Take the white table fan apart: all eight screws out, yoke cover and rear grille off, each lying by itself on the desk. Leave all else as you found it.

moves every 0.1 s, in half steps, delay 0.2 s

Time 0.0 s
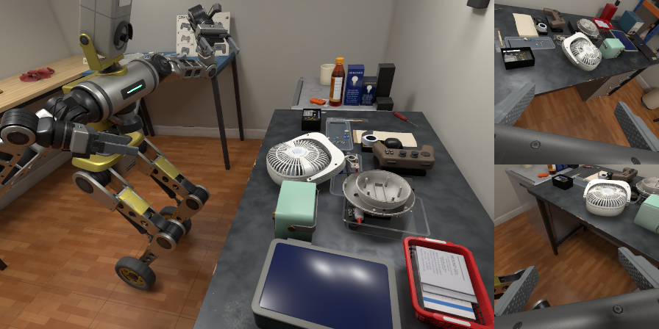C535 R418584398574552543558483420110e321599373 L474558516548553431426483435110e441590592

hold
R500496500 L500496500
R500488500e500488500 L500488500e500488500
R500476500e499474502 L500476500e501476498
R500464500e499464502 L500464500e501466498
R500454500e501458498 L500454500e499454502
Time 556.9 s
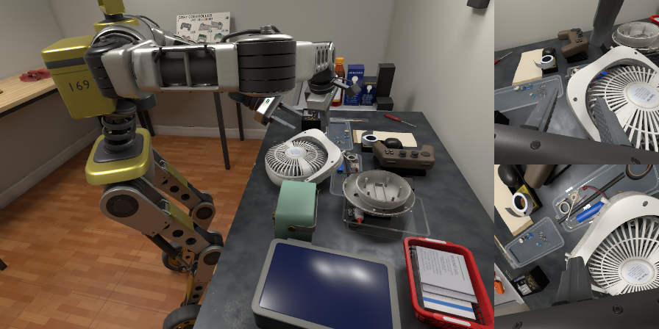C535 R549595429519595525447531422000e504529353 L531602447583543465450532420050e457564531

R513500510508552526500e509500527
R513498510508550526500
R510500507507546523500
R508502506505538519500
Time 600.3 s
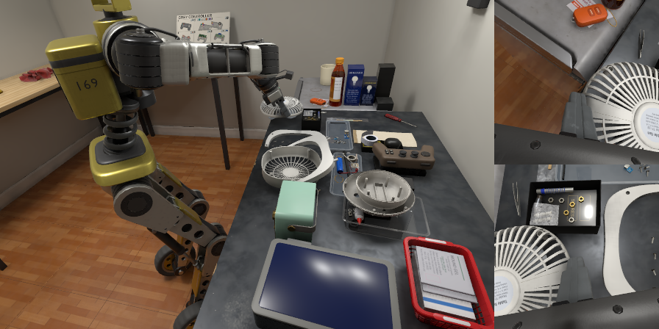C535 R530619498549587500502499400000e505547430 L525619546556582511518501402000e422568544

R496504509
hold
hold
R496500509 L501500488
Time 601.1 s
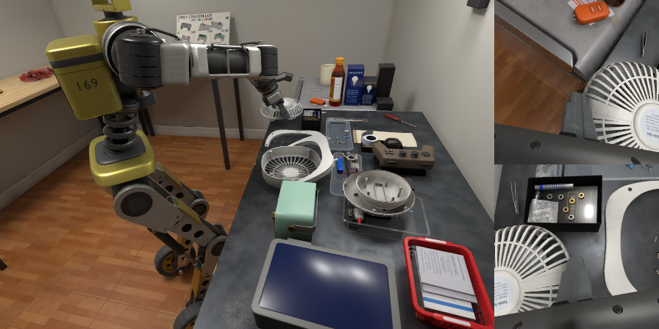C535 R530620498549587500502499400000e504548430 L525619546556582511518502402000e422569544

R494504511 L501506488
hold
R497500508 L502502487
R496500502 L502502491
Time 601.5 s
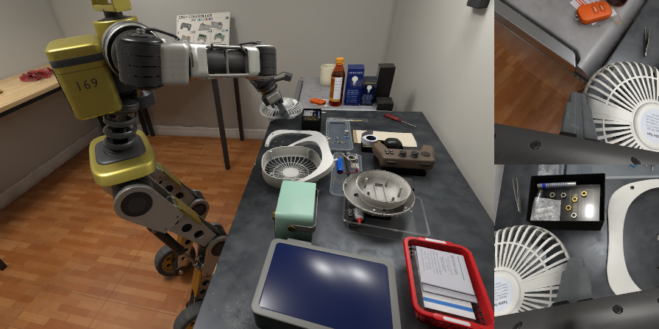C535 R529620499549587500502499400000e503548431 L524620547556582512518502402000e421569544

R497500498 L502502497
R499500494 L500502503
R502500491 L500502507
R502502491 L498500509
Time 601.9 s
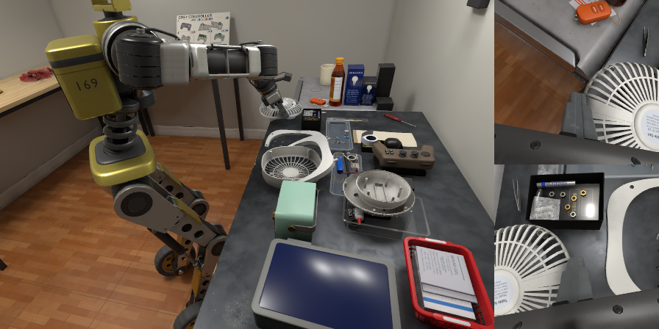C535 R529620499549587501503500400000e504548430 L524620547556582510517501401000e421569544

L499500504
hold
hold
R500474497 L499480502
R499448494500500500510 L500458503
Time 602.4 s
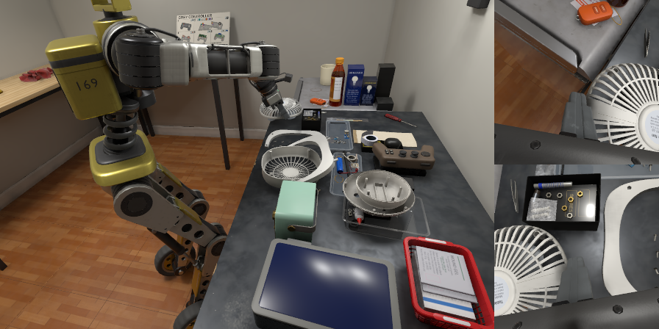C535 R529620497549587502503500400000e505548429 L524620548557582510517500401000e421568544

R500434490500502500506e518456486 L499442504
R495434481499500502507 L495442504500502500513
R486432462 L486438499
R475432443500500500529 L476432492500500500531
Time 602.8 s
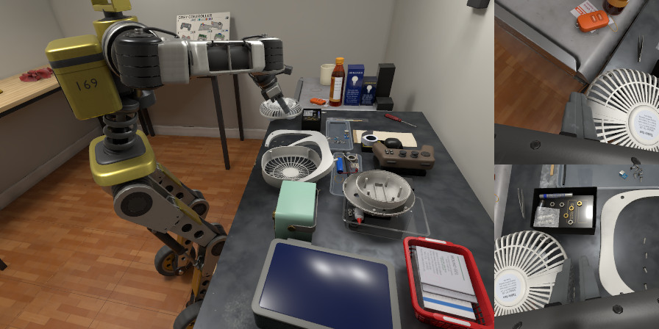C535 R529612496548587502503500400002e507542427 L524613549557582510517500401000e421566546

R469434431 L466428485
R468434430500502500516 L460428483500500500518
R467436427 L459428481
R467438427499500502510 L459430481499500502511
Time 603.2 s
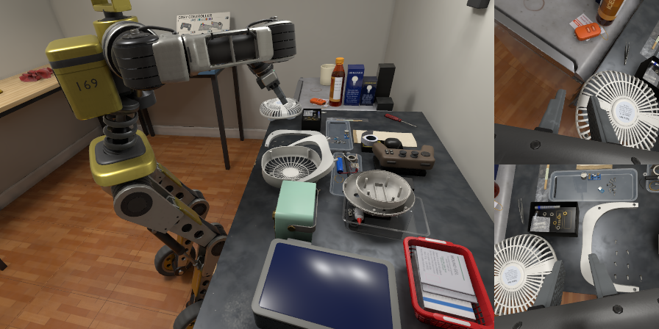C535 R524597485548587502503500400033e514533416 L519598547557582510517500401031e417561550

R471446435 L463440482
R479456449 L470454487
R487474470 L485474494
hold
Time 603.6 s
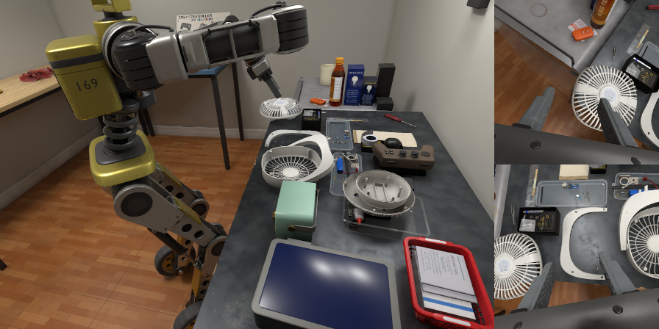C535 R517584471548588502503501400059e518525403 L510583543557582510516500401060e411555554

hold
L500502500
hold
hold
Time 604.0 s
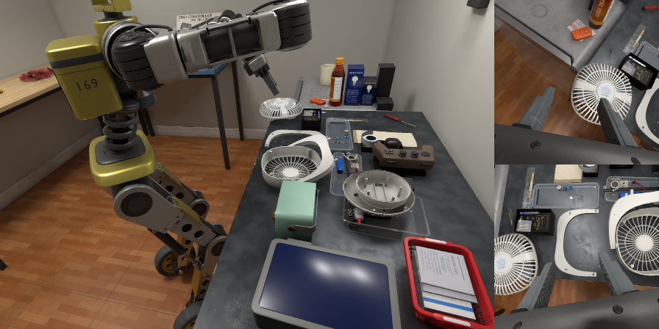C535 R516580467548588502503500400059e518523400 L508580542556582509517500401060e410554555

hold
R500502500
hold
hold
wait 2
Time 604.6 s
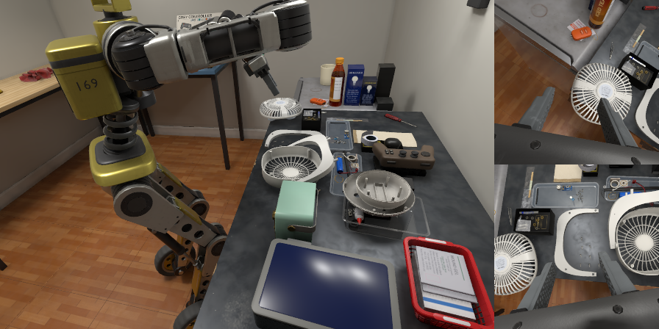C535 R516581467548588501503500400059e518524400 L508580542556582509516500401060e410554555

hold
hold
hold
hold
